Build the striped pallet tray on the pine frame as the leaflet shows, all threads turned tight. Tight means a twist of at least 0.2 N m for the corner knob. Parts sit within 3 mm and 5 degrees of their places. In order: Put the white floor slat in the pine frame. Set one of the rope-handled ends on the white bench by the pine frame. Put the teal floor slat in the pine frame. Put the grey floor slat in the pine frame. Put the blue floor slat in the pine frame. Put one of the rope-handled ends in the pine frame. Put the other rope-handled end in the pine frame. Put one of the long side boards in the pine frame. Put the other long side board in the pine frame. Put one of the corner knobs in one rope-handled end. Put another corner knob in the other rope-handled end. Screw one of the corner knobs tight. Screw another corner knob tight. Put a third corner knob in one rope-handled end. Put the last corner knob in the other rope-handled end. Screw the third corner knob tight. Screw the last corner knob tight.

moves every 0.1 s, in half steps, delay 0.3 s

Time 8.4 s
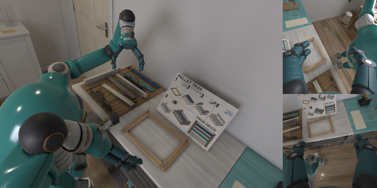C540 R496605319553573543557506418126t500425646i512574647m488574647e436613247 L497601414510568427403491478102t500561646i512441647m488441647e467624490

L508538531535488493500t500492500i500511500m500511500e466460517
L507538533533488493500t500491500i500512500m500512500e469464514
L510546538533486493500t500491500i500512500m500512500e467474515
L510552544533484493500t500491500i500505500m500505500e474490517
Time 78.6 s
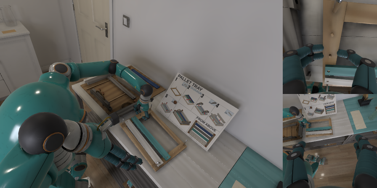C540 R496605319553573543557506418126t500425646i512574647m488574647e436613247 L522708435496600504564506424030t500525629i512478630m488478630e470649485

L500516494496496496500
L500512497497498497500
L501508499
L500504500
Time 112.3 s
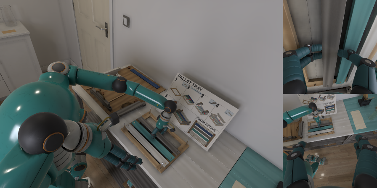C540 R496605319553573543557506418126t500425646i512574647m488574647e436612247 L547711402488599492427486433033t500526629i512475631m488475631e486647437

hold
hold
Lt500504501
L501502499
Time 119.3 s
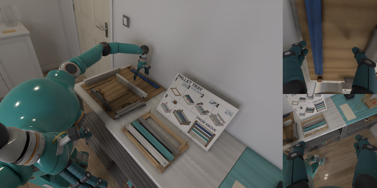C540 R478605306561573530539506408126t500425646i512574647m488574647e404612249 L521701540500600499428500430120t500569646i512432646m488433647e451634514

L510530502
L507534501
L503528500
L500516500
hold
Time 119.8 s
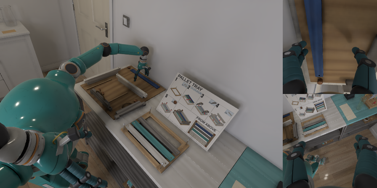C540 R478605306561573530539506408126t500425646i512574647m488574647e404612249 L522704541501600500428501430120t500569646i512432646m488433647e452636514

hold
L500500500
hold
hold
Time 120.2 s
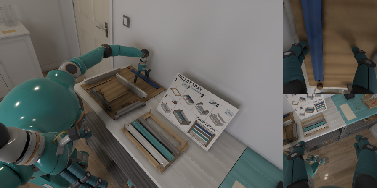C540 R478605306561573530539506408126t500425646i512574647m488574647e404612249 L523708541501600500428501430120t500569646i512432646m488433647e453638513

Lt500492500i500509500m500508500
Lt500488500i500512500m500512500
Li500512500m500512500
Lt500493499i500512500m500511500
Lt500495499i500512500m500512500
Lt500496500i500511500m500511500
Lt500494500i500505500m500505500
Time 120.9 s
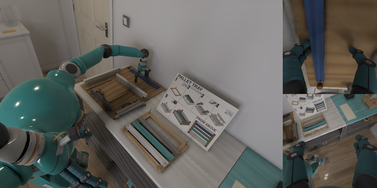C540 R478605306561573530539506408126t500425646i512574647m488574647e404612249 L523708541501600500428501430099t500559646i512442646m488443647e453638513

Lt500492500i500504500m500504500
Lt500496500i500501500m500501500
Li500506500m500505500
Lt500499500i500501500m500501500
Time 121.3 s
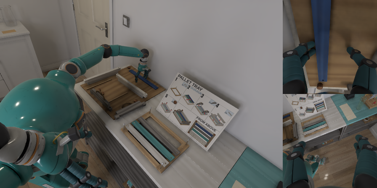C540 R478605306561573530539506408126t500425646i512574647m488574647e404612249 L523708541501600500428501430082t500554646i512454646m488454647e453638513

Lt500499500
Lt500492500i500504500m500505500
Lt500497500i500499500m500499500
Lt500496500i500503500m500503500
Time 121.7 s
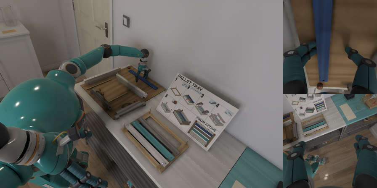C540 R478605306561573530539506408126t500425646i512574647m488574647e404612249 L523708541501600500428501430075t500549646i512457646m488457647e453638513

Lt500501500i500498500m500498500
hold
hold
hold
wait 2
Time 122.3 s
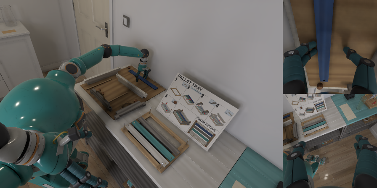C540 R478605306561573530539506408126t500425646i512574647m488574647e404612249 L523708541501600500428501430071t500545646i512457647m488457647e453638513

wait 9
L501500501t500494493i500508489m500508489
L503500503t500490488i500512484m500511484
L506500506t500488485i500511486m500511486
L506500506t500491492i500498501m500498501
L506500506t500497500i500499503m500500503
L506500509t500503502i500501497m500502497
L504500507t500503499m500503494
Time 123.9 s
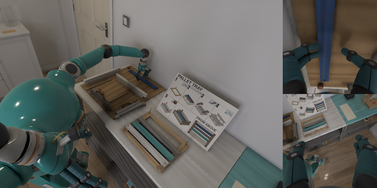C540 R478605306561573530539506408126t500425646i512574647m488574647e404612249 L523707542501600500428501430050t500536635i512468633m488468633e454638513

L506500506501502499500t500499495i500503495m500502495
L504498504t500497497i500500501m500499500
L503500503500500500500t500492496i500504499m500504499
L503506503t500500501i500501500m500502500
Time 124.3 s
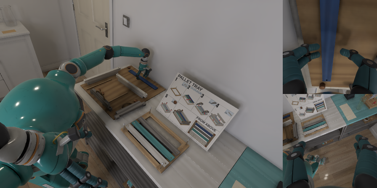C540 R478605306561573530539506408126t500425646i512574647m488574647e404612249 L524707543501600500428501430048t500534634i512469632m488469632e457639512

L501512501t500499501i500504498m500505498
L500516500t500503500i500498500m500499500
L500514500m500498500
L500510500
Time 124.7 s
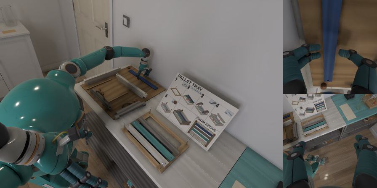C540 R478605306561573530539506408126t500425646i512574647m488574647e404612249 L525708544501600500428501431041t500529629i512471631m488471631e458640511

L500508500
hold
hold
L500500500
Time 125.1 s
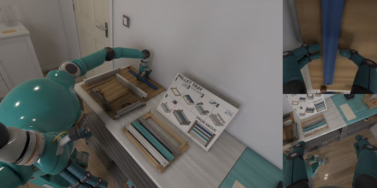C540 R478605306561573530539506408126t500425646i512574647m488574647e404612249 L525711544501600500428501431044t500532629i512470631m488470631e458641510

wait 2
L500502500
L500506500
L500510500
L500510500
L500500500
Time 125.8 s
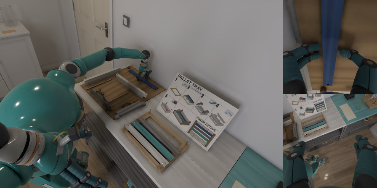C540 R478605306561573530539506408126t500425646i512574647m488574647e404612249 L525711544501600501428501431045t500532629i512470631m488470631e458642510

hold
L500500500
hold
hold
